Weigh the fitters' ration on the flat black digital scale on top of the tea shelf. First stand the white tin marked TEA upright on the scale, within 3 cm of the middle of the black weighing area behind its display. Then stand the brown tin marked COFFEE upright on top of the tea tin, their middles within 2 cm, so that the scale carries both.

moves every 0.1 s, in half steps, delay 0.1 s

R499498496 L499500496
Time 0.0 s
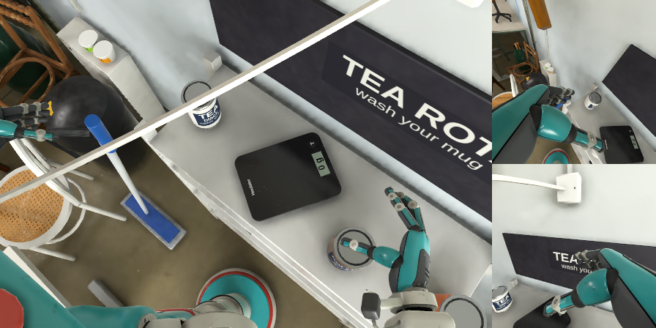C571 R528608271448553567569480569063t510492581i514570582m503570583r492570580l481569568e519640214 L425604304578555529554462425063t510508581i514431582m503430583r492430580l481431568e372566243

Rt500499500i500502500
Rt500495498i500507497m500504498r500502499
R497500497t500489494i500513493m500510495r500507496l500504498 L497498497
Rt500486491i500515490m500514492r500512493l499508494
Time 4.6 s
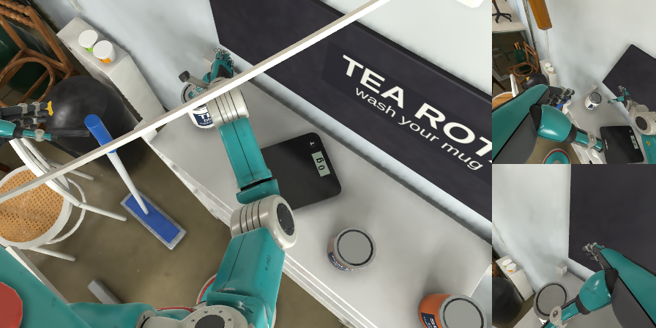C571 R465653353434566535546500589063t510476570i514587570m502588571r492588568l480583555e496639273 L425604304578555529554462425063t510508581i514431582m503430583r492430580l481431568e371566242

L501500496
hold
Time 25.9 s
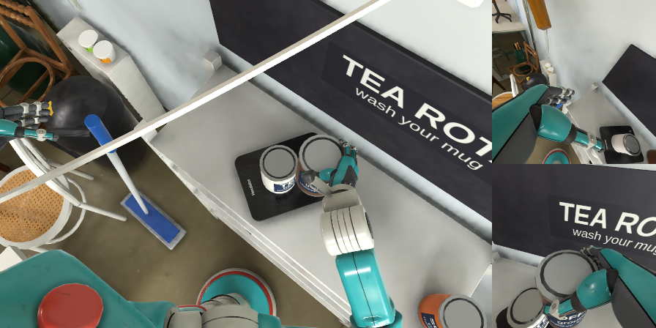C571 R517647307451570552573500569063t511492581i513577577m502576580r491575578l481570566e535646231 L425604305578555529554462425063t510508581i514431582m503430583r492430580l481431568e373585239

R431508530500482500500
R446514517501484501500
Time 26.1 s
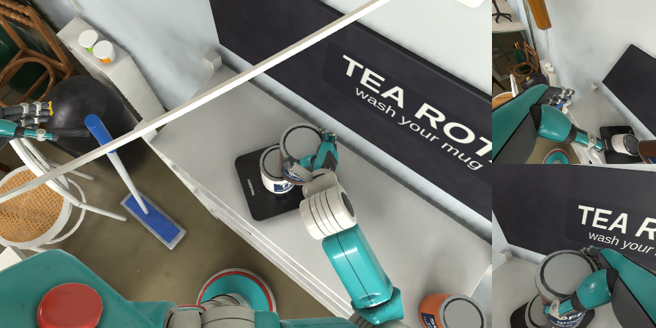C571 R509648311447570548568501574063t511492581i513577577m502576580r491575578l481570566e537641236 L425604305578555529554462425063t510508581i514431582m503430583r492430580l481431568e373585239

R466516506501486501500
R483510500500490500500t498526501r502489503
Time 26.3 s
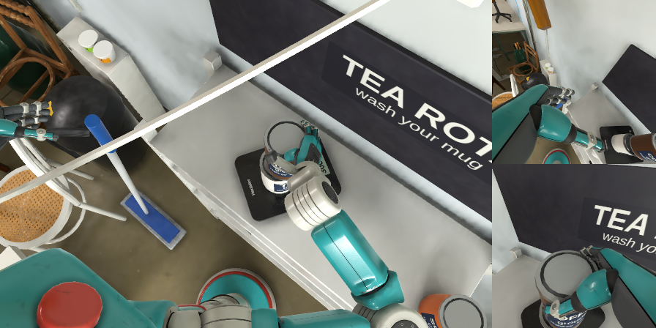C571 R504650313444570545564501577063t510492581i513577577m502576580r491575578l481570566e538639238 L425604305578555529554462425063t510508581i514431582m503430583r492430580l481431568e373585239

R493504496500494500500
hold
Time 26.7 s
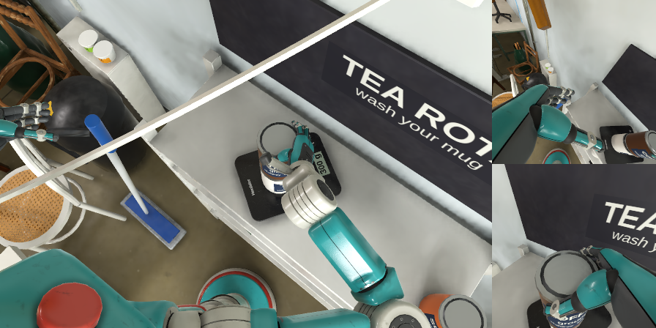C571 R503651313443570543561501579063t510492580i514577577m502576580r491575578l481570566e538639238 L425604304578555529554462425063t510508581i514431582m503430583r492430580l481431568e373585239

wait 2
Rt497525501i500484504m501488501r503488503
R497496494
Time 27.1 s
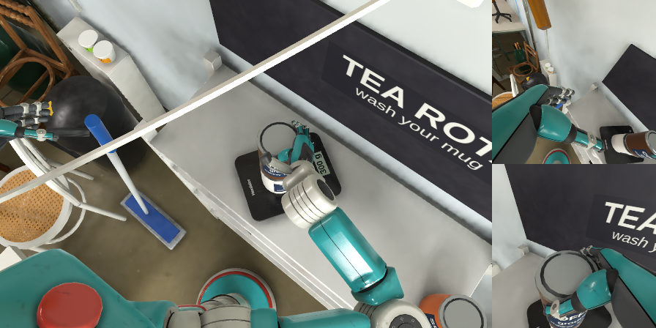C571 R503651313443570543561501579063t510492580i514577577m502576580r491575578l481570566e538639238 L425604304578555529554462425063t510508581i514431582m503430583r492430580l481431568e373585239

hold
hold
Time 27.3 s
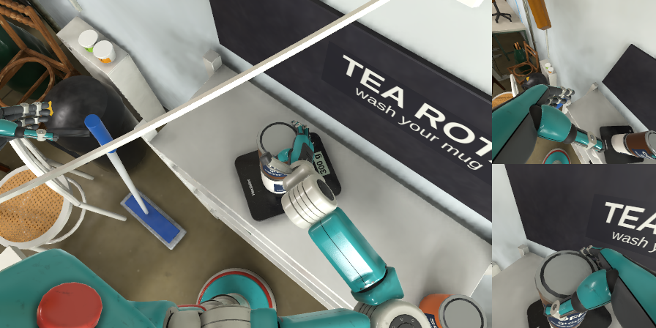C571 R502651313443570543561501579063t509492580i514577577m503576579r491575578l481570566e538639238 L425604304578555529554462425063t510508581i514431582m503430583r492430580l481431568e373585239

hold
R497500494
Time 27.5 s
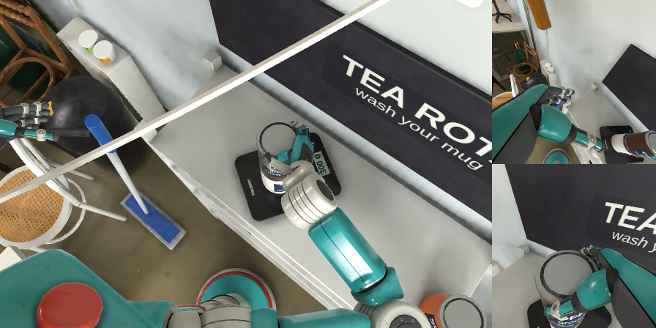C571 R502651313443570543561501579063t509492580i514577577m503576579r491575578l481570566e538639238 L425604304578555529554462425063t510508581i514431582m503430583r492430580l481431568e373585239

R497504494
R499508496
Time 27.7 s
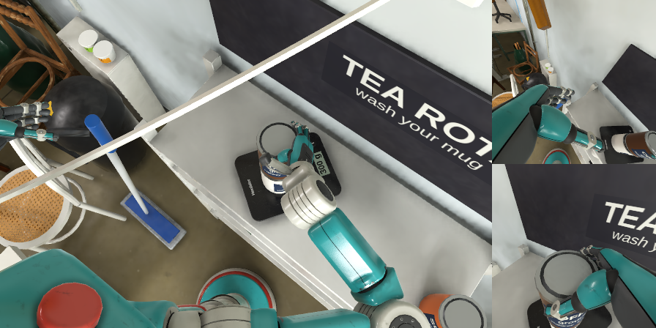C571 R502652313443570543561501579063t509492580i514577577m503576579r491575578l481570566e538639238 L425604304578555529554462425063t510508581i514431582m503430583r492430580l481431568e373585239

R497508497t499525501i499484504r501487503
R497508497
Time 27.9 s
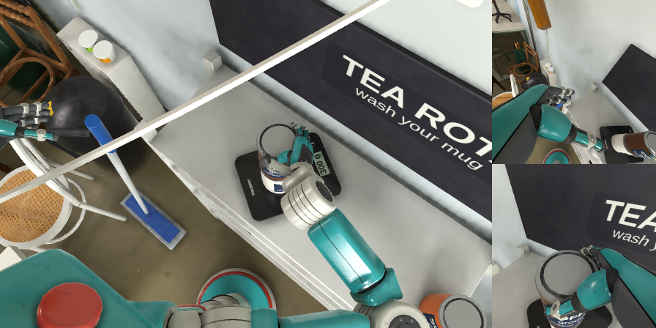C571 R502653313443570543561501579063t509492580i514577577m503576579r491575578l481570566e537639238 L425604304578555529554462425063t510508581i514431582m503430583r492430580l481431568e373585239

R499508496
R499498496
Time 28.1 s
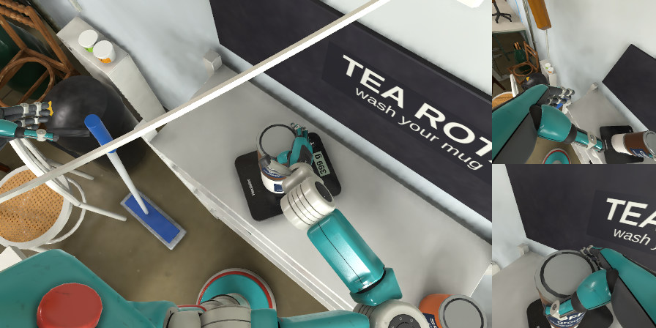C571 R502653313443569544561500579063t510492580i514577577m503576579r491575578l481570566e537640237 L425604304578555529554462425063t510508581i514431582m503430583r492430580l481431568e373585239

hold
hold
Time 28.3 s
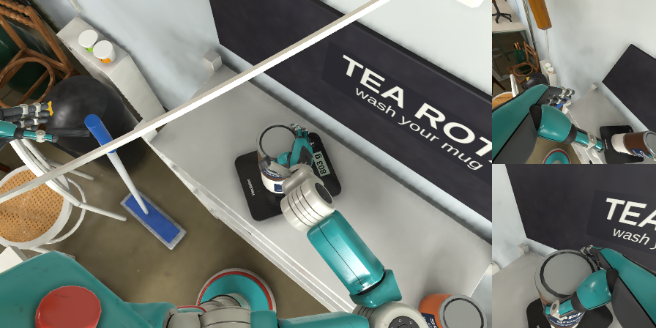C571 R502653313443570543561501579063t510492580i513577577m503576579r491574578l481570566e537639238 L425604304578555529554462425063t510508581i514431582m503430583r492430580l481431568e373585240

hold
hold
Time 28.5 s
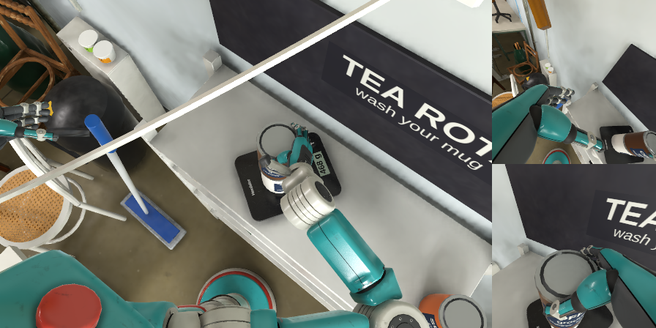C571 R502653313443570543561501579063t510492580i513577577m503576579r491574578l481570566e537639238 L425604305578555529554462425063t510508581i514431582m503430583r492430580l481431568e373585240

hold
Rt499524501m499489501r502490503
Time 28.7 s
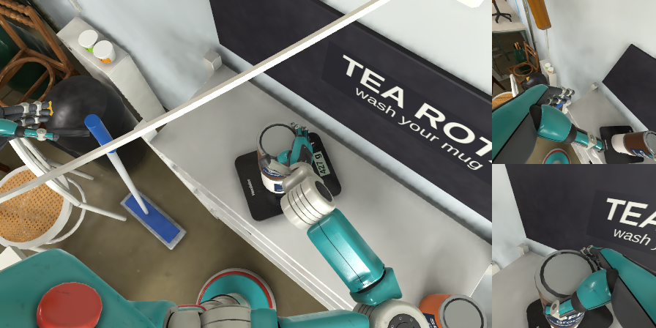C571 R502653313443570543561501579063t510492580i513577577m503576579r491574578l481570566e537640238 L425604304578555529554462425063t510508581i514431582m503430583r492430580l481431568e373585239

Rt499511502i500493503m500495501r501495502
Rt500499500i500501500m501500500r500501500
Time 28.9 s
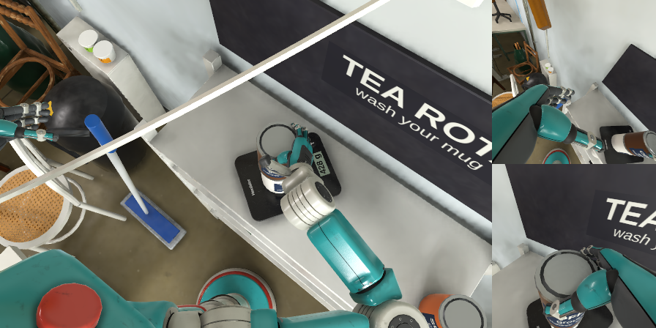C571 R502653313443570543561501579063t510492580i513577577m503577579r491575578l481570566e537640238 L425604304578555529554462425063t510508581i514431582m503430583r492430580l481431568e373585239

Rt500497499i500502499m500502499r500502499l500503498
Rt498496498i500504497m500504497r500503497l500504497
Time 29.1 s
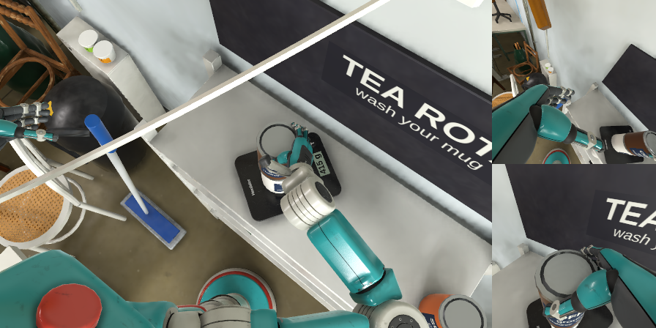C571 R502653313443570543561501579063t510490580i514579576m503578579r491576578l481571566e537640238 L425604304578555529554462425063t510508581i514431582m503430583r492430580l481431568e373585240

Rt500491496i500507495m500509493r500511492l498513487
Rt500487490m500509493r501510493
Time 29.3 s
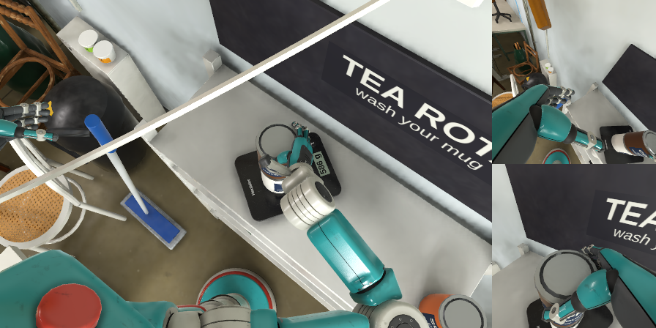C571 R502653313443570543561501579063t509486578i514582574m503582576r491580575l481576562e537640238 L425604304578555529554462425063t510508581i514431582m503430583r492430580l481431568e373585240

Rt501489492i500504497r501508494l498507492
Rt500495495i500502498
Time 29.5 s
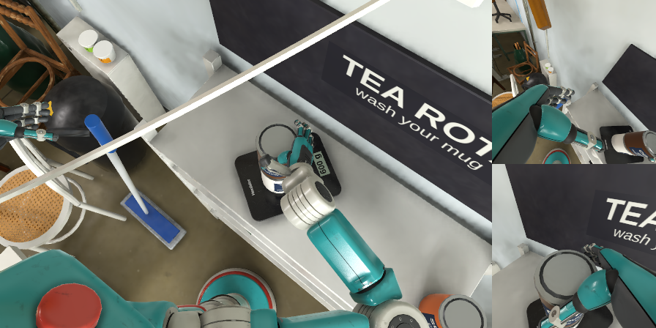C571 R502653313443570543561501579063t510477572i514586571m503587571r492587570l479583554e537639238 L425604304578555529554462425063t510508581i514431582m503430583r492430580l481431568e373585240

Rt500499498
hold
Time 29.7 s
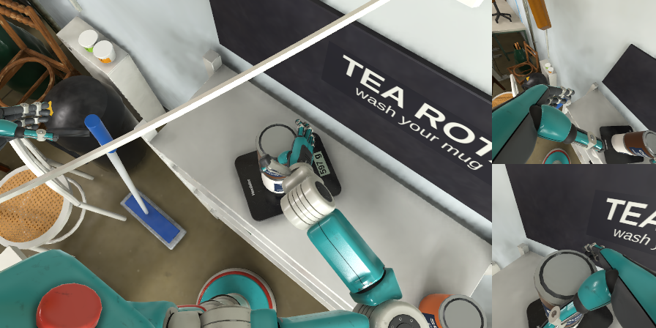C571 R502653313443570543561501579063t510476571i514587570m503588571r492588569l479583554e537640238 L425604304578555529554462425063t510508581i514431582m503430583r492430580l481431568e373585240

R504492490
R514480483
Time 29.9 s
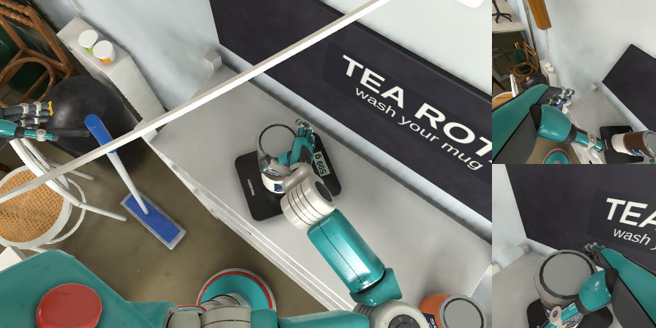C571 R503653313443570543561501579063t510476570i514587570m503588571r492588569l479583554e537640237 L425604304578555529554462425063t510508581i514431582m503430583r492430580l481431568e373585240

R527464476
R537450469
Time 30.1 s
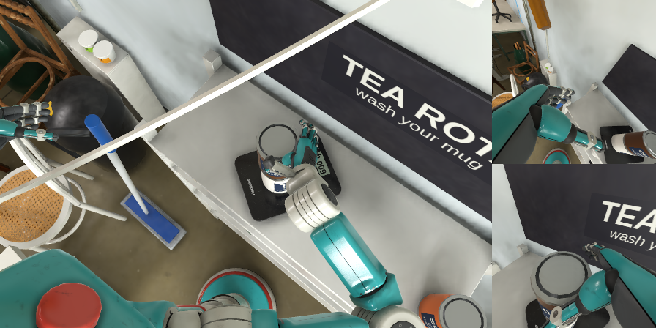C571 R505649311443570543561501579063t510476570i514587570m503588571r492588569l479583554e537642235 L425604304578555529554462425063t510508581i514431582m503430583r492430580l481431568e373585240

R540442466
R538440465
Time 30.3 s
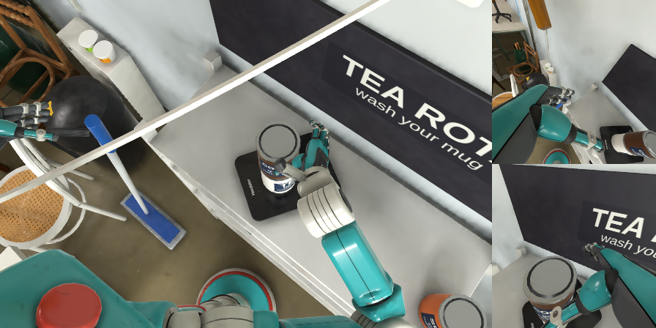C571 R510644308443570543561501579063t510476570i514587570m503588571r492588569l479583554e536643233 L425604304578555529554462425063t510508581i514431582m503430583r492430580l481431568e373585240

R534444469
R525454477
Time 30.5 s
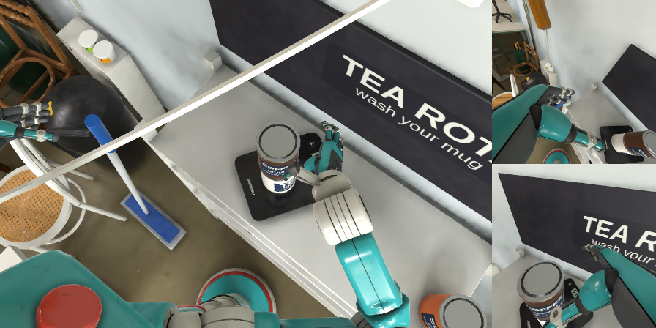C571 R514638304443570543561501579063t510476570i514587570m503588571r492588569l479583554e536644232 L425604304578555529554462425063t510508581i514431582m503430583r492430580l481431568e373585240

R514470486
hold
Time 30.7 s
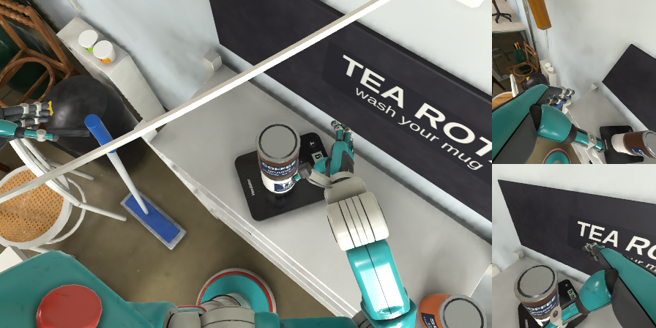C571 R516634303443570543561501579063t510476570i514587570m503588571r492588569l479583554e536643233 L425604304578555529554462425063t510508581i514431582m503430583r492430580l481431568e373585240

hold
hold
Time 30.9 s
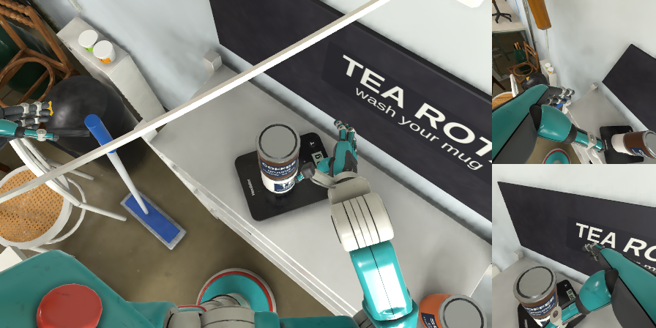C571 R516634303443570543561501579063t510476570i514587570m503588571r492588569l479583554e536643233 L425604304578555529554462425063t510508581i514431582m503430583r492430580l481431568e373585240

R497498494
hold
hold
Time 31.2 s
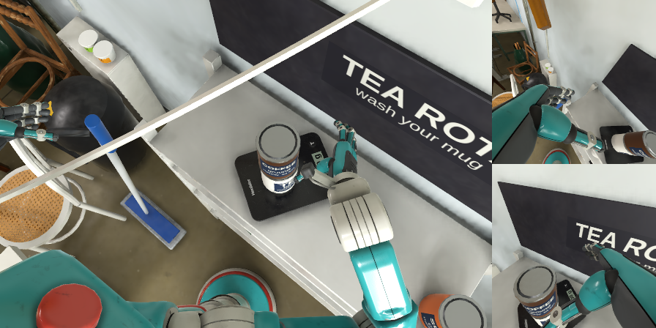C571 R516634303443570543561501579063t510476570i514587570m503588571r492588569l479583554e536643232 L425604304578555529554462425063t510508581i514431582m503430583r492430580l481431568e373585240

hold
hold
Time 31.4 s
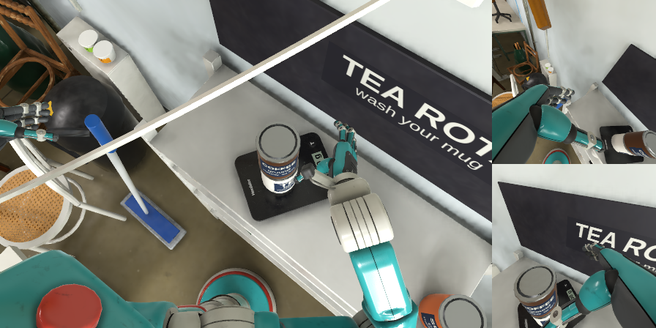C571 R516634303443570543561501579063t510476570i514587570m503588571r492588569l479583554e536643232 L425604304578555529554462425063t510508581i514431582m503430583r492430580l481431568e373585240

hold
hold
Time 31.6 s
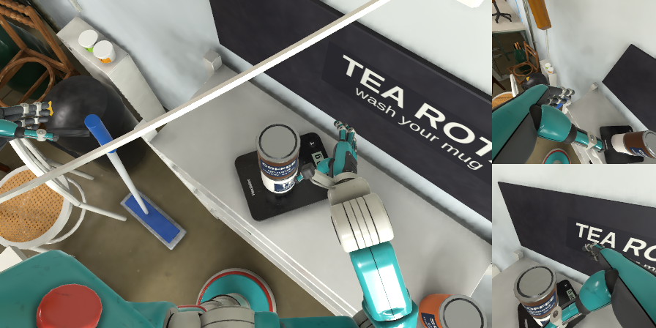C571 R516634303443570543561501579063t510476570i514587570m503588571r492588569l479583554e536643232 L425604304578555529554462425063t510508581i514431582m503430583r492430580l481431568e373585240

hold
hold
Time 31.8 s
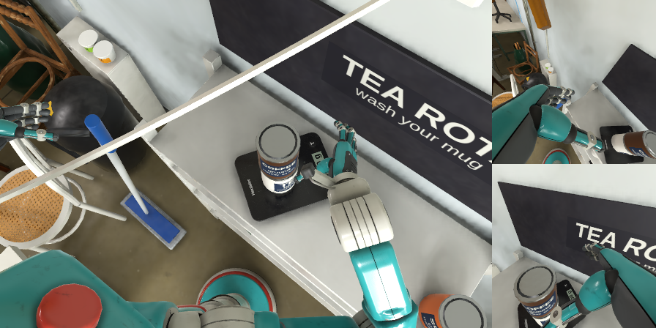C571 R516634303443570543561501579063t510476570i514587570m503588571r492588569l479583554e536643232 L425604304578555529554462425063t510508581i514431582m503430583r492430580l481431568e373585240

done
